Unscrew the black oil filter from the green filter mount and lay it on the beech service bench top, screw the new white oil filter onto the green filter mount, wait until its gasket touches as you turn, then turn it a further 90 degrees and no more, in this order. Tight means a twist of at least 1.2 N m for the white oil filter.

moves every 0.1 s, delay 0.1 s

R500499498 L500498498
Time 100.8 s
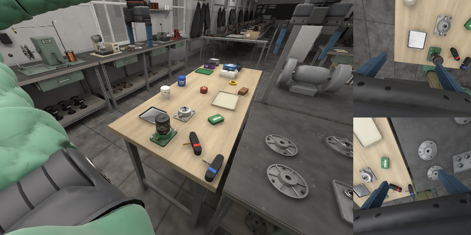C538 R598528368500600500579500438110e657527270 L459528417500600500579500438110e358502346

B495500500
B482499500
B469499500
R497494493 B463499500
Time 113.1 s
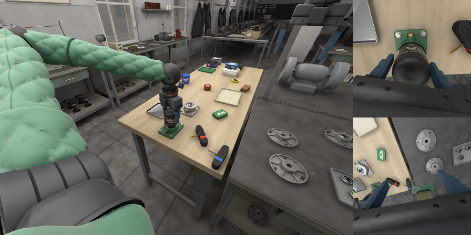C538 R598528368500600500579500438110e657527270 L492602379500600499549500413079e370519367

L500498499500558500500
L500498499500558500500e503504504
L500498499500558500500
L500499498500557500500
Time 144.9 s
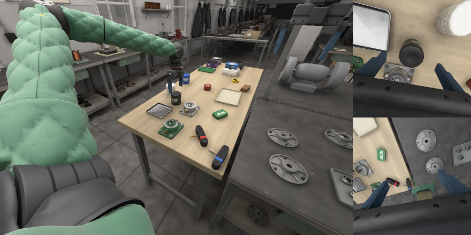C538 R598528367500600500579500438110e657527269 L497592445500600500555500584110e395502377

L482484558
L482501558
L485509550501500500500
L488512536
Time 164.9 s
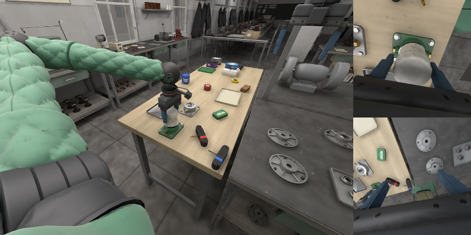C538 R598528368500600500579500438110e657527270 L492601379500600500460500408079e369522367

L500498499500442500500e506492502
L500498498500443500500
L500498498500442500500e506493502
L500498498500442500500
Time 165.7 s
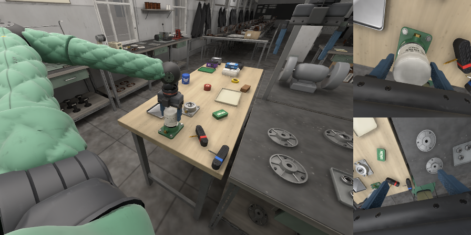C538 R598528368500600500579500438110e657527270 L492601379500600500595500469079e370516366

L499498499500442500500e508488501
L500497499501441501500e508488502
L500498499501442501500
L500499498500442500500
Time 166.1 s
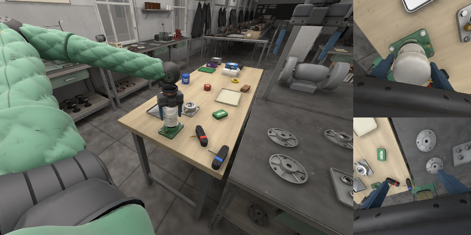C538 R598528368500600500579500438110e657527270 L492601379499600500587500550079e371512365

L500498498500441499500
L500498498500447500460e507487501
L500498499500467500460
L500499499500492500460
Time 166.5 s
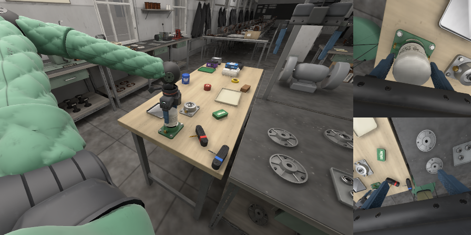C538 R598528368500600500579500438110e657526270 L492601379500600500526501597079e372508364

L499499499501522500460
L500499499501545500490
L500499499500557500490e500510506
L500499499500558500490
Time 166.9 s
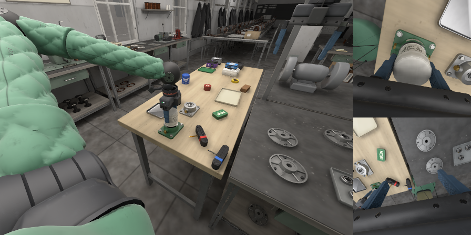C538 R598528368500600500579500438110e657527270 L492601379500600500551500586068e372509365

L500499499500560500500
L500499500500560500500e500508505
L500499500500559500500
L500499500500559500500
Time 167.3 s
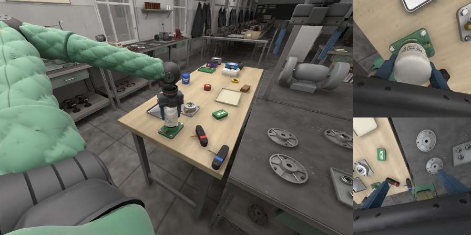C538 R598528368500600500579500438110e657527270 L492601379500600500599500510068e370515366

L500499500500560500500e502508505
L500499500500559500500
L500499499500560500500
L500499499499558500500
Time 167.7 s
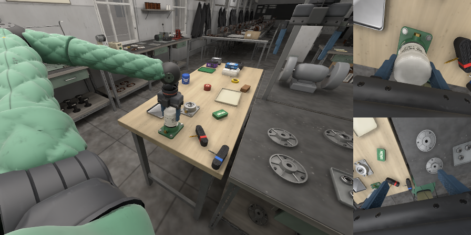C538 R598528368500600500579500438110e657527270 L492601379500600500574500433068e369518366

L500499499499560500500e504506505
L501499499500559500500
L501499499500559500500
L501499499499559500500
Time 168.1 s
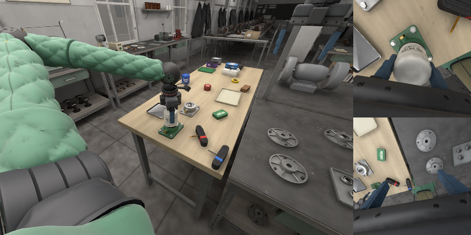C538 R598528368500600500579500438110e657527270 L492601379500600500499500400068e369521367

L500499499499558500500e504504504
L500499499499559500500
L500498499499559500500
L500498499499559500500e505502504
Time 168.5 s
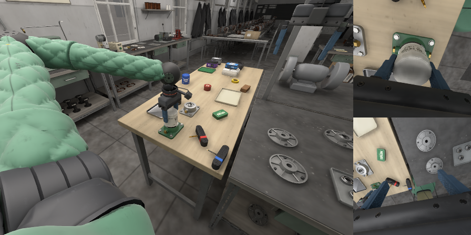C538 R598528368500600500579500438110e657527270 L492602379500600500426500433068e368523367

L500498499500559500500
L500498499500559500500
L500498499500558500500e504500503
L500498499500558501500
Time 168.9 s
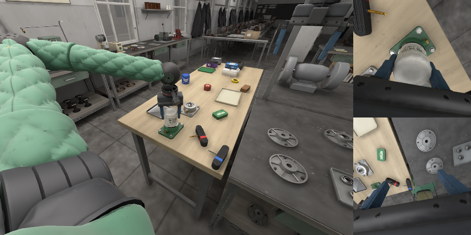C538 R598528368500600500579500438110e657527270 L492602379500600500401500511068e368525367

L500498499500557501500e506501505
L500498499500558501500
L500499499500559501500
L500499499500554500500
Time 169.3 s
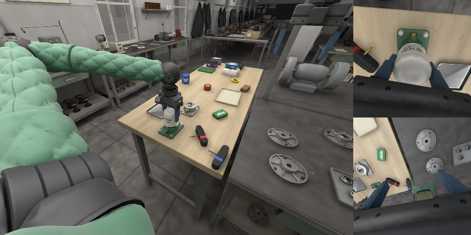C538 R598528368500600500579500438110e657527270 L492602379500600500441500581068e368527368

L500498499500536500500
hold
hold
hold
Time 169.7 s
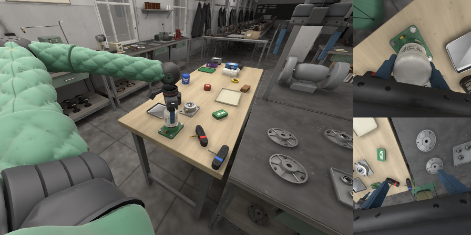C538 R598528368500600500579500438110e657527270 L492602379500600500480500598068e368527368

L500498499500499501514
L500498499500494501511
L500498499500475500500e505497503
L499498499501454500500
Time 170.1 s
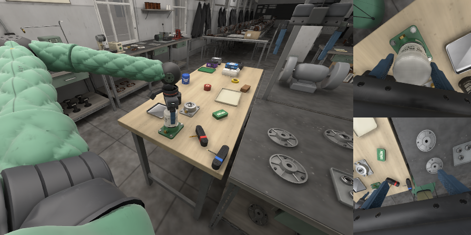C538 R598528368500600500579500438110e657527270 L492602379500600500466500594079e368526368

L499499498501444500500e505496502
L500499498500441500500
L500498498500441500500
L500497499500442500500e505492502
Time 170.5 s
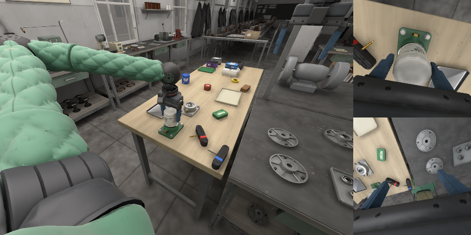C538 R598528368500600500579500438110e657527270 L492601379500600500413500549079e368526368

L500498499500442501500
L500499499500441501500e506494504
L500498499501442500500
L500499498501442500500
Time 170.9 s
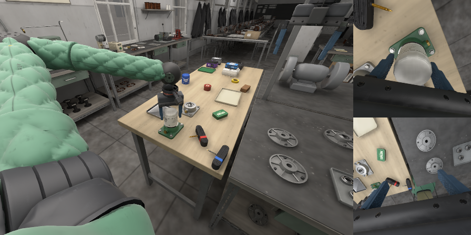C538 R598528368500600500579500438110e657527270 L492602379500600500409499458079e368524367

L500498498501442500500
L500498499500442500500e506492502
L500498499500441500500
L499499499500442500500
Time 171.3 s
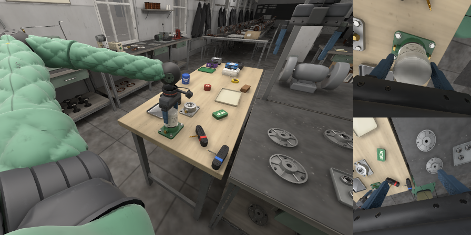C538 R598528368500600500579500438110e657527270 L492602379500600500461500408079e369522367

L500498498500443500500e506492502
L500498498500442500500
L500498499501442500500
L500498499501441500500e507490502
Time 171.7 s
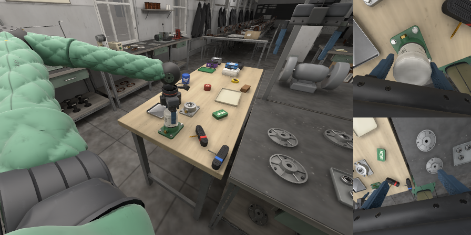C538 R598528368500600500579500438110e657527270 L492602379500600500550500413079e370519366

L500498498500441500500
L500498498500441500500e506492502
L500498499500442500500
L499499499500441500500
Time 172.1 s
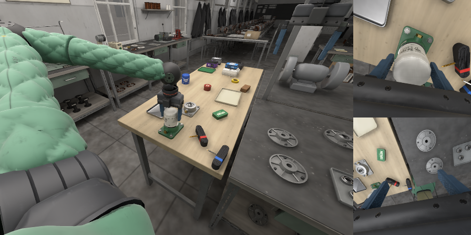C538 R598528368500600500579500438110e657527270 L492601379500600500598500480079e370516366

L499498499500443500500e507489501
L500498498501441500500
L500498498501442500500e509489502
L500498499501442500500
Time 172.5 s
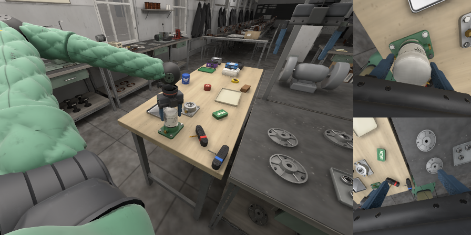C538 R598528368500600500579500438110e657527270 L492601379499600500580500559079e371512365

L500499499500443500500
L500498499500445500460e509487501
L500498498500465500460
L500498498500491500460
